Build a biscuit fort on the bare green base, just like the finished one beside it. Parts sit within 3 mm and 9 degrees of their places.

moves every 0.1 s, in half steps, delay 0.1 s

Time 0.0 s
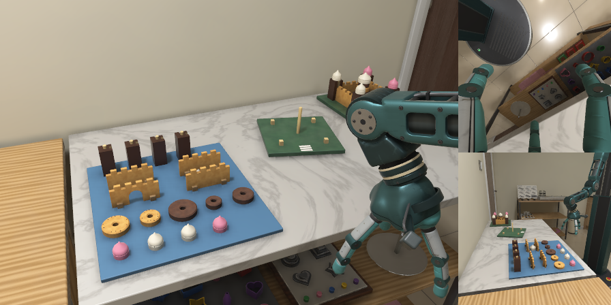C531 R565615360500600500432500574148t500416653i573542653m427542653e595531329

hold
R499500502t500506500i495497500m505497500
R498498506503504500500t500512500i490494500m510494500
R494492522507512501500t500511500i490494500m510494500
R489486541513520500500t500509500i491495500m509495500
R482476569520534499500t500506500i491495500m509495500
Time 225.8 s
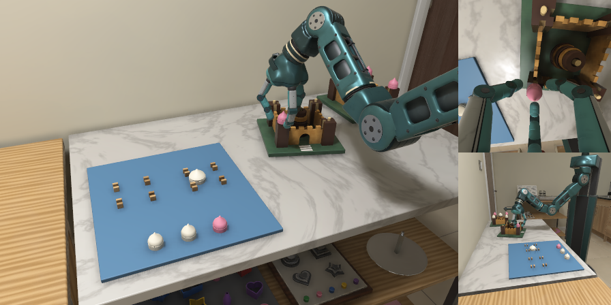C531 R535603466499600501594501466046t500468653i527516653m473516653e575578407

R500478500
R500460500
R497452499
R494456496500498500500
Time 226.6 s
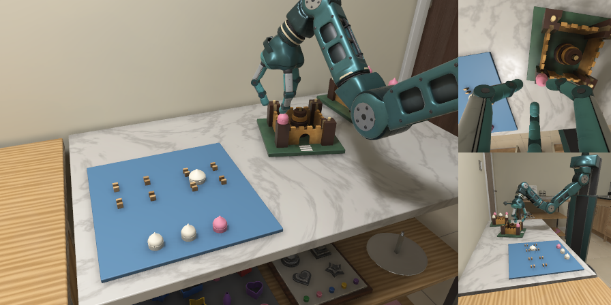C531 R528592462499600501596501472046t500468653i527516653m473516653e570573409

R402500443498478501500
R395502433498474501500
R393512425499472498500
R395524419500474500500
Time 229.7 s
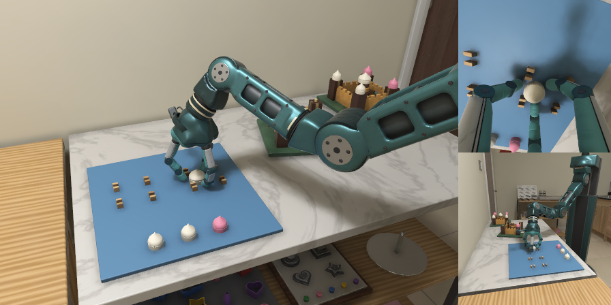C531 R483621427500600499599500511045t500469653i527515653m473515653e551577389

Rt500505500
Rt500505500i495497500m505497500
Rt500505500i495497500m505497500
Rt500501500i499499500m502499500
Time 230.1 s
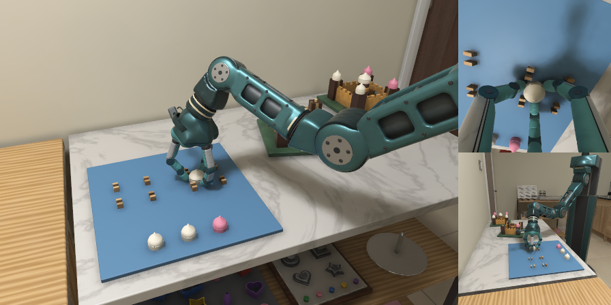C531 R483621427500600499599500511035t500474653i522513653m477513653e551577389

Rt500504498i495497497m506497497
Rt500507497i491495496m510494495
R500500500i491495496
R500496500m508495496
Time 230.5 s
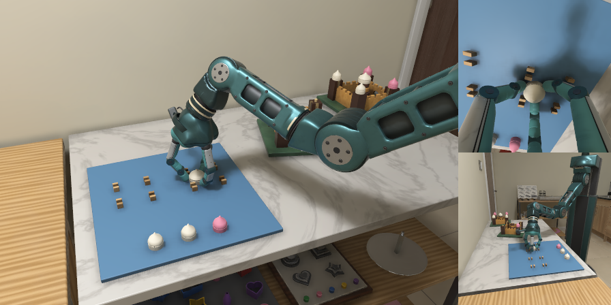C531 R483621427500600499599500511033t500474652i521512652m479512652e551577389

R500488500
R501470502
R503450505
R510430515500504500500
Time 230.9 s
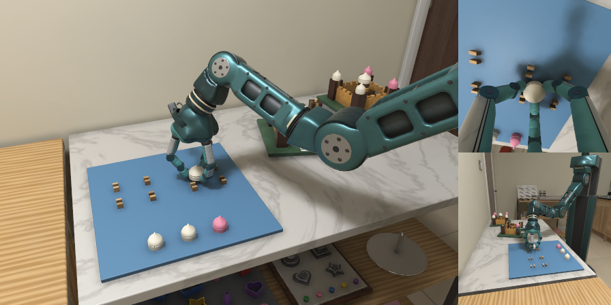C531 R483615428500600499599500511033t500474652i521512652m479512652e550576390

R519416531500508500500
R537412553500514500500
R554416572500518500500
R570434586499524498500
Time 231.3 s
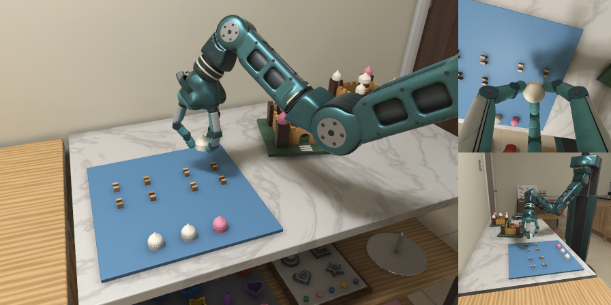C531 R488600435500600500600500504033t500474652i521512652m479512652e550572395

R582454594499526498500
R590476595499528498500
R594490590500526500500
R598498584500526500500
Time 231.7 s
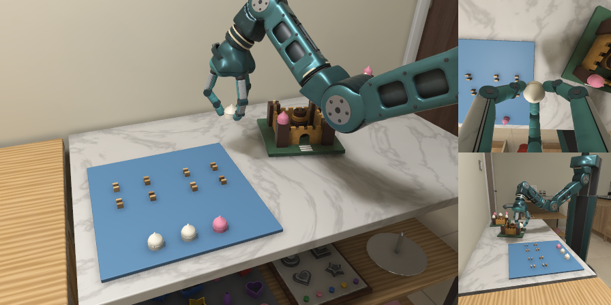C531 R508592456500600499599500484033t500474652i521512652m479512652e559567408

R603498582502528499500
R605500576502528499500
R609500570500528500500
R607500562500526500500
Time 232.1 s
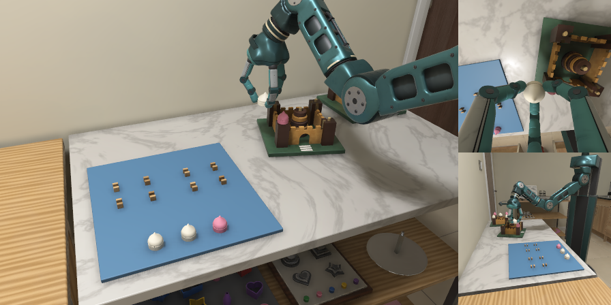C531 R529592472499600499594500465033t500474652i521512652m479512652e570567414

R599500555502524499500
R581504539502518499500
R559510527499514498500
R534514515
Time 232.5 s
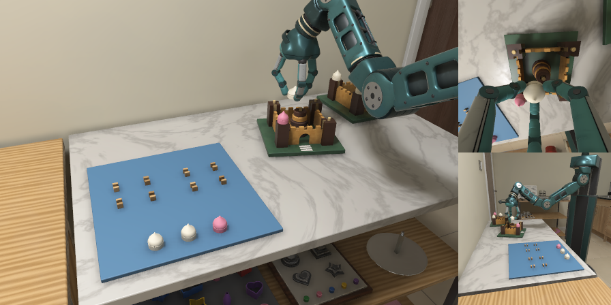C531 R545592480499600499588500453033t500474652i521512652m479512652e578567417

R517514507502504499500
R505510502
hold
hold
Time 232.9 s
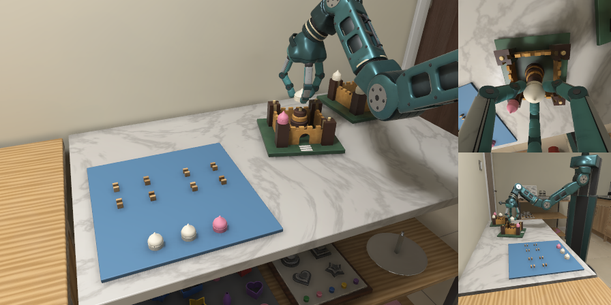C531 R549595482500600500587500450033t500474652i521512652m479512652e581568417

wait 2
R501504497t500507497i492494496m507495497
R501510497502500499500i492494496
R501518497504500500500i493494496
R499522498i493495497
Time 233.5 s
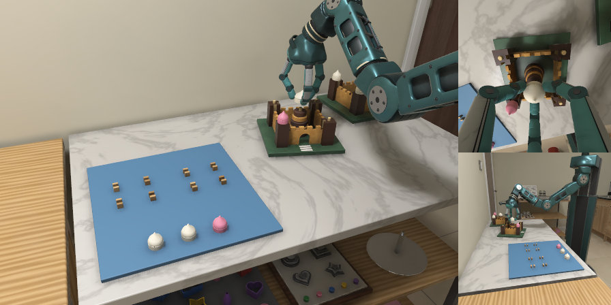C531 R549597481500600501587501451033t500475652i521512652m478512652e581570416

R501522497
R500518500
R501514502
R500512500
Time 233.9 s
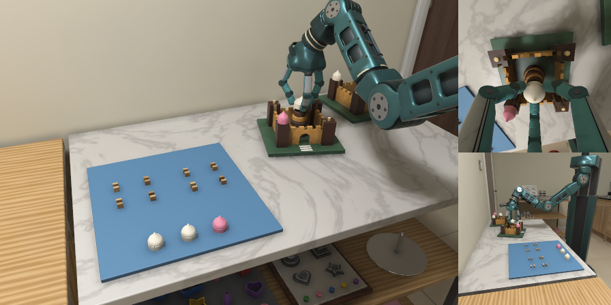C531 R549600481500600502587501450033t500475652i521512652m478512652e581572415

R502510499
R500506500
R500504500
hold
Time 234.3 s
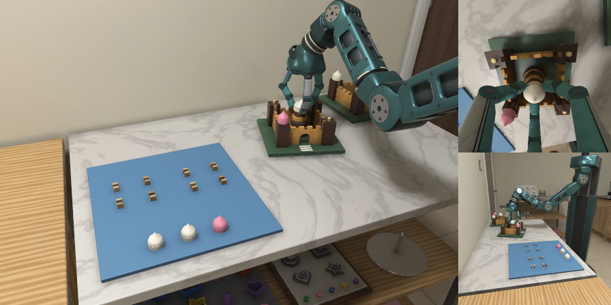C531 R549602481500600502587501451033t500475652i521512652m478512652e581572414

hold
hold
Rt500503499i496497499m504497499
Rt500501500i499500500m501500500
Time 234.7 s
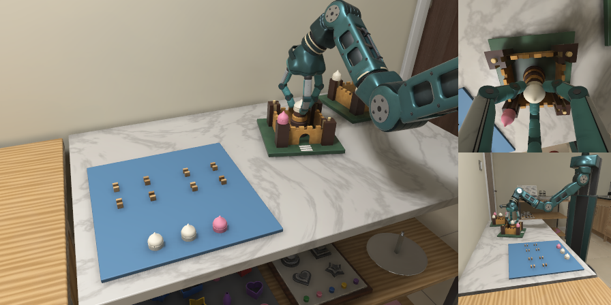C531 R549602481500600502587501451033t500475652i521512652m478513652e581572414

Rt500499500i501500500m499500500
Rt500498500i501501500m499501500
Rt500498500i502501500m498501500
Rt500497500i502501500m497501500
Rt500497500i504502500m496502500
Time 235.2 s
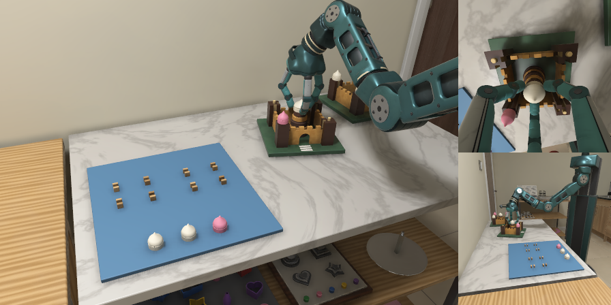C531 R549602481500600502587501450038t500472652i523514653m476514653e581573414

Rt500497500
hold
hold
hold
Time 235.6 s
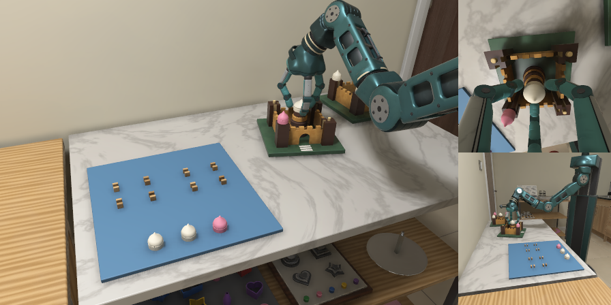C531 R549602481500600502587501450046t500469652i527516653m473516653e581573414

hold
Ri501500500
hold
R500496500
R500490500
R500476500
R499458498
R496450497
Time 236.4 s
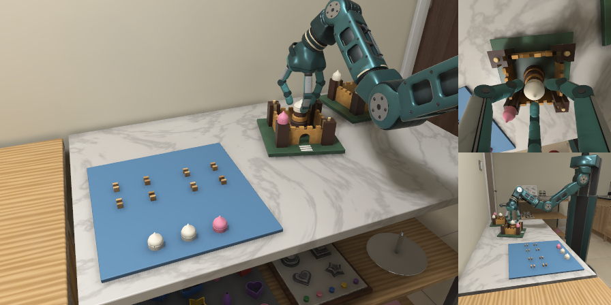C531 R549598481500600502587501450046t500469652i527516653m473516653e581571415

R491456495500498500500
R474472488500494500500
R452486479500488500500
R426496462500484500500
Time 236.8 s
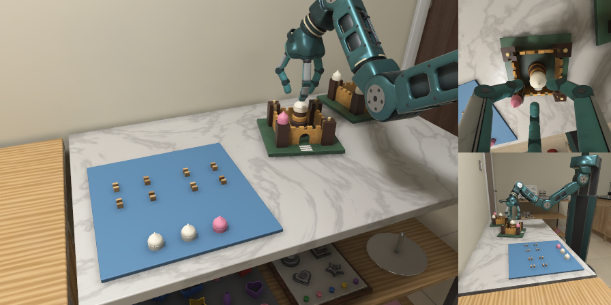C531 R544591479500600502589501454046t500469652i527516653m473516653e578568416

R406500447499480498500
R394502435499476498500
R388500427500472500500
R389500420498472501500
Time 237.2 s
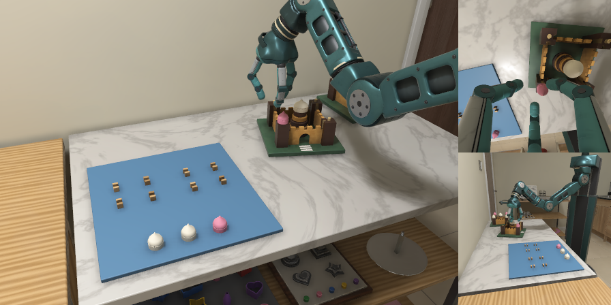C531 R523591467500600502595501469046t500469652i527516653m473516653e567569411

R395500415498472501500
R400500410498474501500
R403500404500474500500
R408500400500472500500
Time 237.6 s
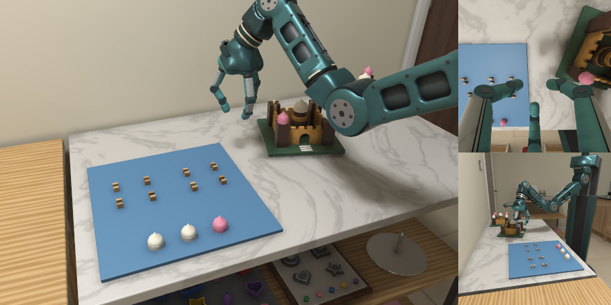C531 R502591449500600501599500488046t500469652i527516653m473516653e556569403

R412500396498472501500
R420500392498472501500
R427500389498474501500
R431502384500472500500
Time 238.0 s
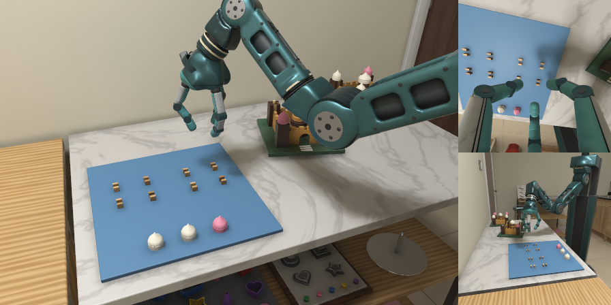C531 R486591427500600501600500508046t500469652i527516653m473516653e546570393

R437502382500472500500
R442512379498472501500
R450526377498474501500
R457544378497474499500
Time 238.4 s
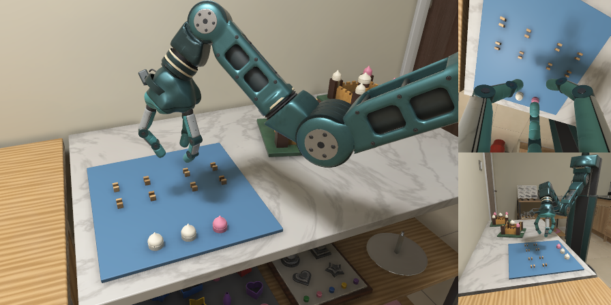C531 R474594402500600501596500527046t500469652i527516653m473516653e540572381

R464560382500474500500
R473566398500478500500
R481562418498484501500
R489546445498488501500
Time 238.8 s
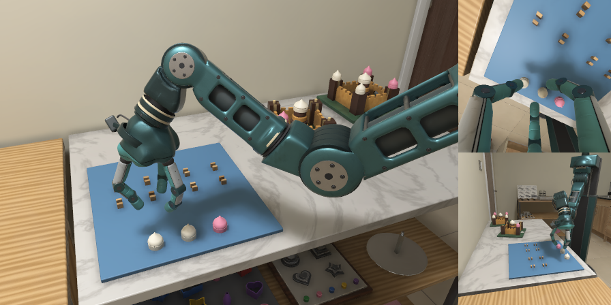C531 R467606381500600501591499542046t500469652i527516653m473516653e540577370

R494530469
R498512487
hold
R500500500
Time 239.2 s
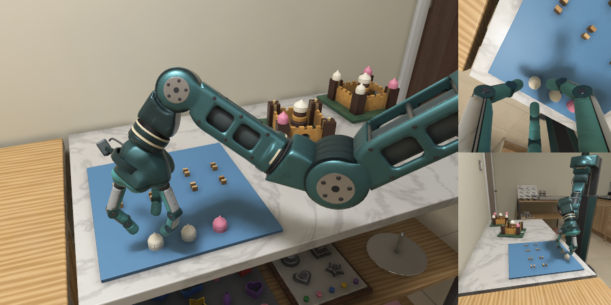C531 R467610376500600500590500544046t500469652i527516653m473516653e541578367

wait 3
R502504499500498500500t500502500i498499500m501499500
R504510498t500504499i495497498m505497498
R504520498t500502500i498499500m502499500
R504530498t500501500i498499500m502499500
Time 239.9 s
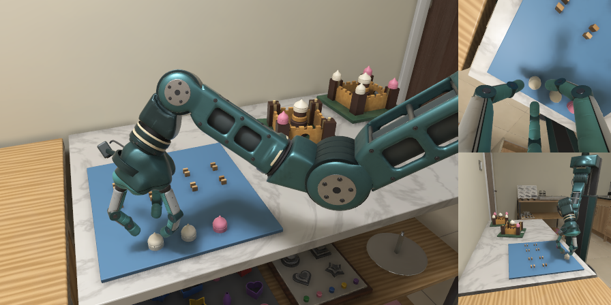C531 R467611376500600500589500545040t500471652i525514652m475514652e541579367

R502534499t500504499i495497499m505497499
R500530500t500501500i499500500m501500500
R501524502t500503499i496498499m504498499
R501522502t500500501i501501501m499501501
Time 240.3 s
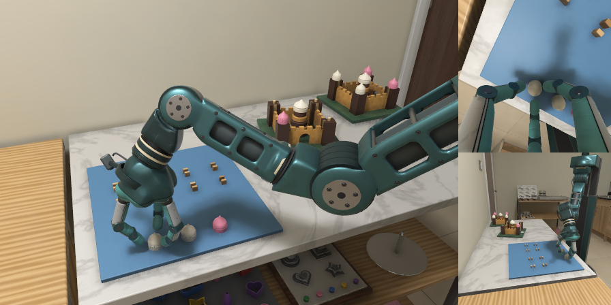C531 R467618376500600500589500545035t500473652i522513652m478513652e544581367

R500516500t500502499i497498499m503499499
R500510500t500499501i502501501m498501501
hold
hold
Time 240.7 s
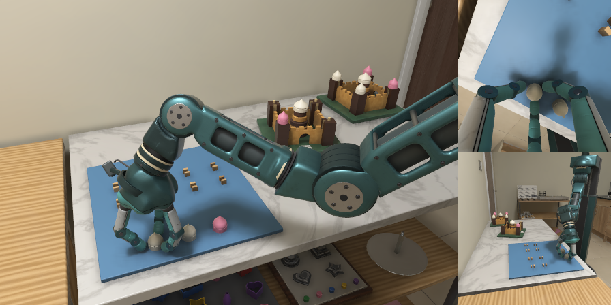C531 R468621376500600500589500545035t500474652i522513652m478513652e544581367

hold
Rt500505500i496498500m504498500
hold
Rt500505500i496497500
Rt500505500i496497500m504498500
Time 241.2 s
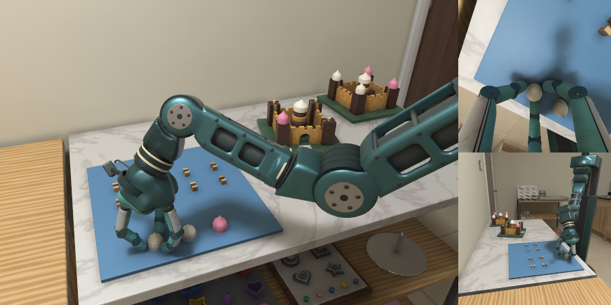C531 R468621376500600500589500545029t500478653i520512652m480511652e544581367

Rt500505500i496498500m504498500
Rt500503500i495497500m504498500
Rt500503498i496498498m504498498
Rt500506497i492496496m508496496
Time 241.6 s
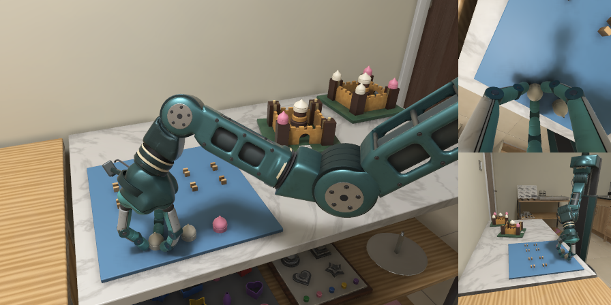C531 R468621376500600500589500545024t500480653i518510653m482511653e544581367

R499498498t500507496i491495495m509495495
R500492500
R500476500i492496496
R501456502
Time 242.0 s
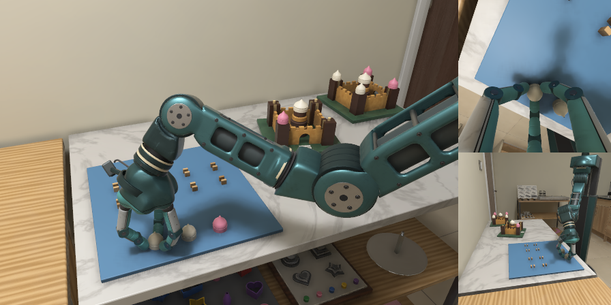C531 R467620376500600500589500545022t500481652i517510652m483510652e544581367

R501434511500502500500t500506498
R503416525500504500500
R505408548500508500500
R511410574499514498500
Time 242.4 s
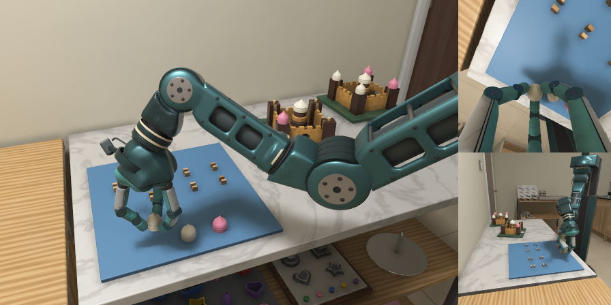C531 R468608378500600500590500544022t500481652i517510652m483510652e541578369

R517426601499520498500
R525448617499522498500
R533472624500522500500
R539488628500524500500
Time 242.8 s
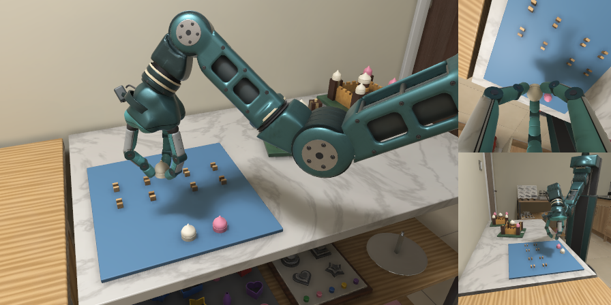C531 R472592400500600500595500530022t500481652i517510652m483510652e539569383

R546496624500524500500
R552500624500524500500
R558500621502524499500
R564500620502524499500
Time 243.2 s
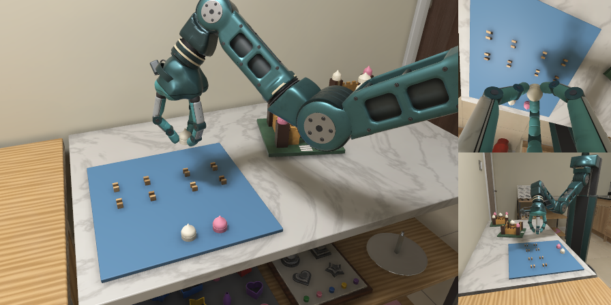C531 R482591426500600499599500514022t500481652i517510652m483510652e545566395

R570500615502524499500
R578502613500524500500
R583500609501524502500
R588500606502524499500
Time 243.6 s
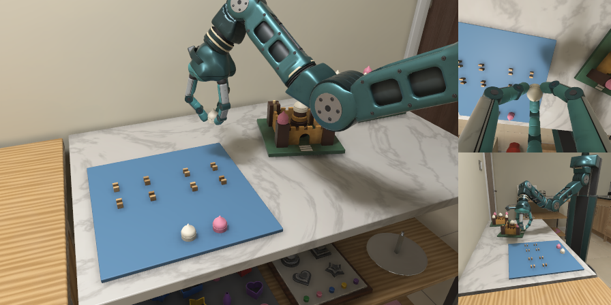C531 R496591450500600499600500497022t500481652i517510652m483510652e554564406

R595500601502524499500
R598498598502524499500
R604500592500524500500
R610500587500524500500
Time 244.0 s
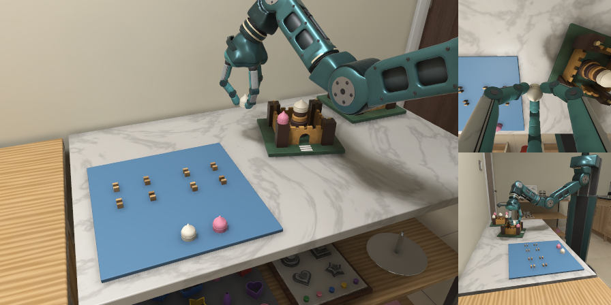C531 R513591468500600500598500482022t500481652i517510652m483510652e562562414

R615500583500522500500
R619498578502524499500
R620500571502524499500
R619500563502522499500
